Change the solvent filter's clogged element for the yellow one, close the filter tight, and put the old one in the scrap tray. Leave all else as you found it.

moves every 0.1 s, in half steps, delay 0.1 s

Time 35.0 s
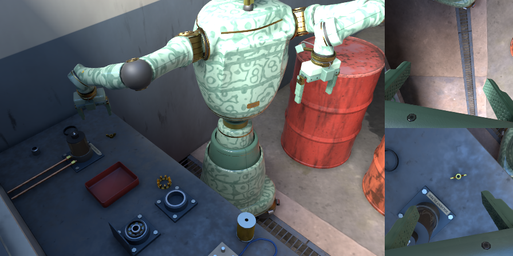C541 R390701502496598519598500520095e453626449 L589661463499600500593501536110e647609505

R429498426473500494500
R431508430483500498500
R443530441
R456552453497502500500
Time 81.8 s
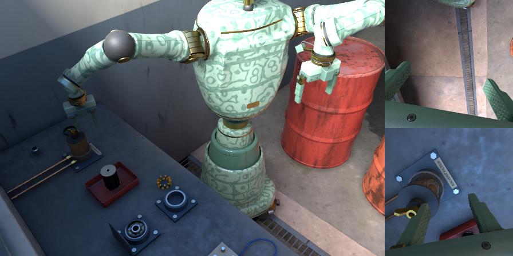C541 R384706489500600500589500545058e441610463 L589661463499600500593501535110e647609504

R457500476500462500500
R442500498497462500500
R441500522500462500500
R452500537500464500500
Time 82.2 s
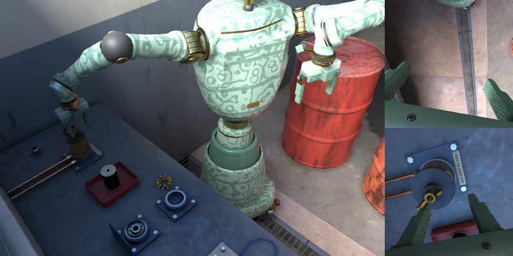C541 R377706485500600500573500568057e437612466 L589661463499600500593501536110e647609505

R472500550499464501500
R493500554499464501500
R518500539501464501500e489492520
R536500520501464501500e502486507
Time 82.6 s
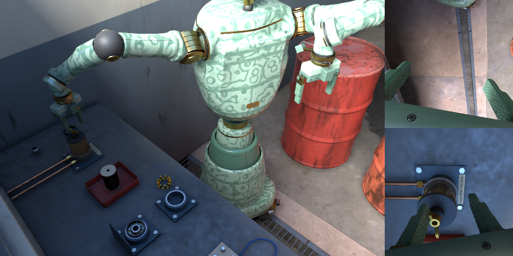C541 R371706495500600499552500586058e431613473 L589661463499600500593501536110e647609505

R541498497500464500500e508488497
R535498478500464500500e510492493
R518498460501462499500
R497500448501462499500
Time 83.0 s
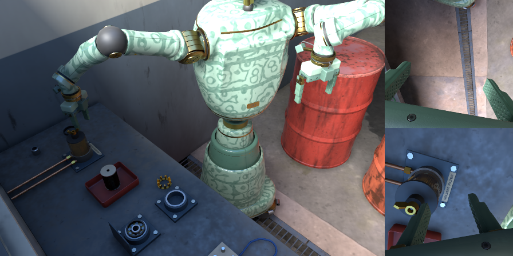C541 R378706496500600500527501596058e435609470 L589661463499600500593500535110e647609504

R469500452500462500500
R448500465500464500500
R437500485500464500500
R436500504497464500500
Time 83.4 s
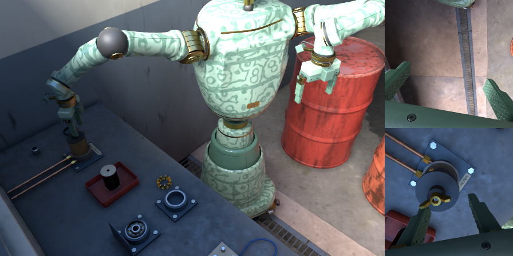C541 R373706488500600501499499600057e433611470 L589661463499600500593501535110e647609505

R450500524497464500500e459538535
R469500539500464500500e473530526
R496500540501464501500e484514518
R518500533500462503500e495494512
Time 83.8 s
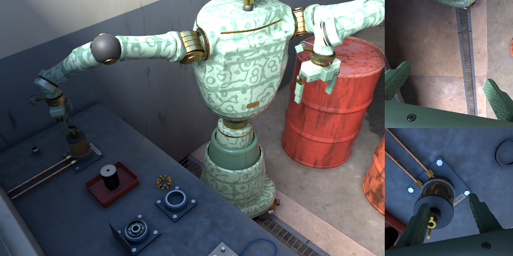C541 R363706492501600500472500596058e427618475 L589661463499600500593501536110e647609505

R535500519500462503500e504486501
R541500500500464500500e510488493
R534500472501464499500
R521500448501466499500
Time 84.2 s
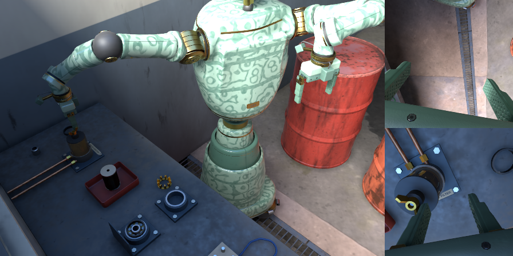C541 R369707497499600500446500584058e430614473 L589661464499600500593501535110e647609504

R508500436501478499500
R499498436
R497498456
hold
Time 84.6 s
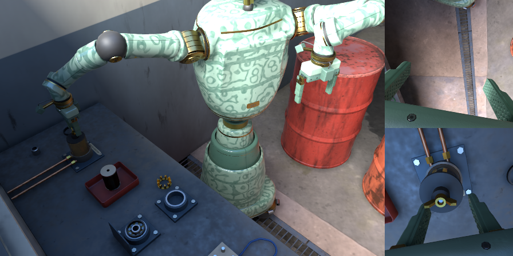C541 R372707486500600501433499574058e433613469 L589661463499600500593501535110e647609504

hold
hold
hold
R498500496
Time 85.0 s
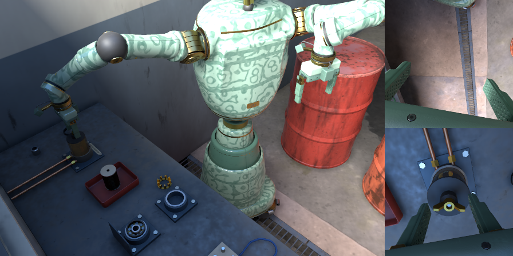C541 R372706484500600500433500574058e434613469 L589661464499600500593501536110e647609505

R498500496500504500500
R498500496500512500500
R497500497500520500500
R497500497499526501500
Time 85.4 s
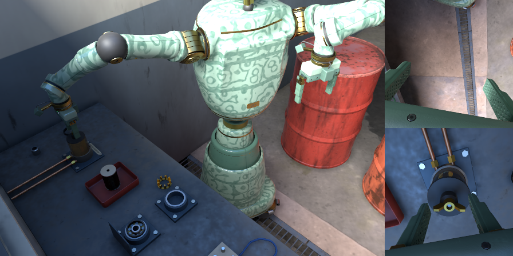C541 R372707484500600500436500577058e434614469 L589661463499600500593501536110e647609504

R498502496499528501500
R500500497500524500500
R500500497501516499500
R498500496500508500500
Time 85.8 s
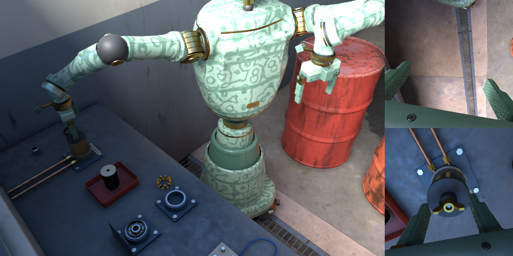C541 R372707484499600500452500588058e434615468 L589661463499600500593501536110e647609504

hold
hold
R500500497501500499460
R498500496501500499460
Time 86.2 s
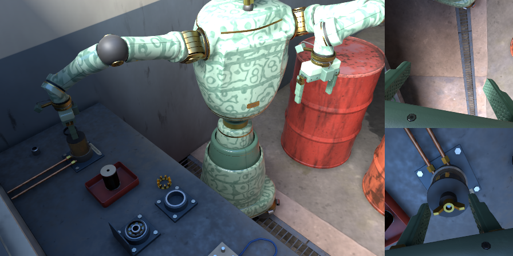C541 R371707484499600500455500589058e434615467 L589661463499600500593501536110e647609505

R498500496500500500460
R498500496500500500490
R498500496500510500490
R498500496500526500490
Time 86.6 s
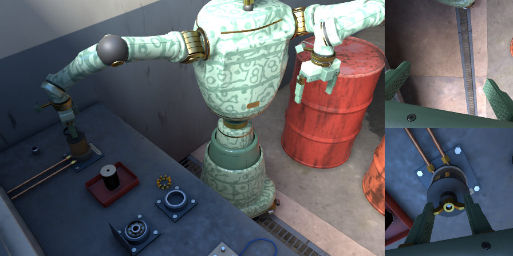C541 R372707484500600500455500589044e434615467 L589661463499600500593501536110e647609504

R498500496500550500500
R498500496500578500500
R498500496500594500500
R497500497500598500500
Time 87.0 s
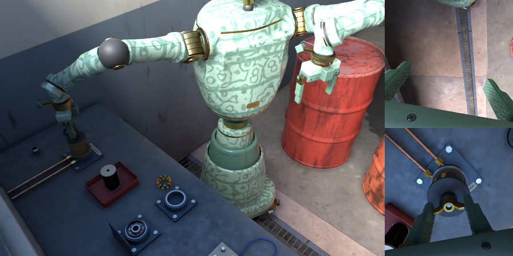C541 R372707484500600500490500599044e435618465 L589661463499600500593501536110e647609505

R497500497500598500500
R497500497500594500500
R497500497500580500500
R497500497501564499500
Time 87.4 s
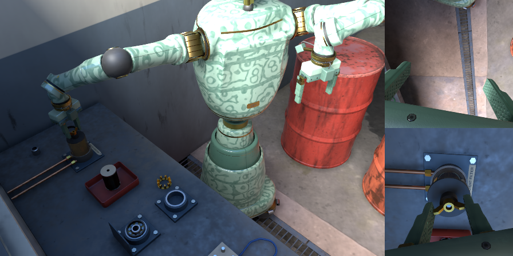C541 R372707484499600500558501582044e437623461 L589661463499600500593501536110e647609505

R497500497501552499500
R497500497501548499500
R497500497500546500500
R498500496500542500500
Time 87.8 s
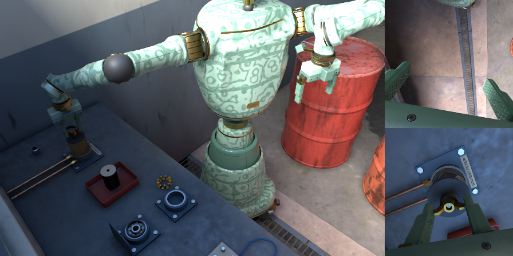C541 R372707484500600500586500551044e437627460 L589661463499600500593501536110e647609505

R500500494500530500500
hold
hold
hold
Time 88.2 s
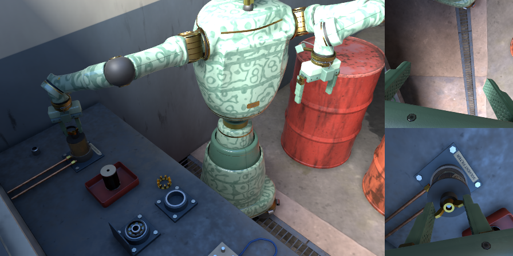C541 R372707484500600500595500532043e438629459 L589661463499600500593501536110e647609504

R497500497500500500527
hold
hold
hold
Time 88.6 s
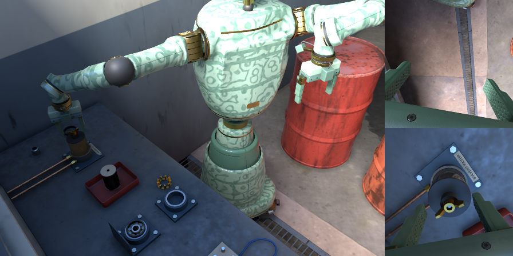C541 R371707484500600500595500531070e438629459 L589661463499600500593501536110e647609505

R500492497
R500480497
R503462497
R508440500
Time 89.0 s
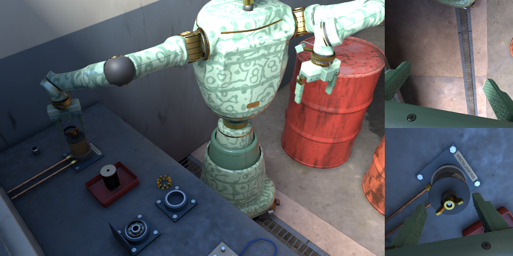C541 R372704484500600500595500531070e438628459 L589661463499600500593501536110e647609505

R530436506
R560446515e528456491
R580460523e538450489
R587472524
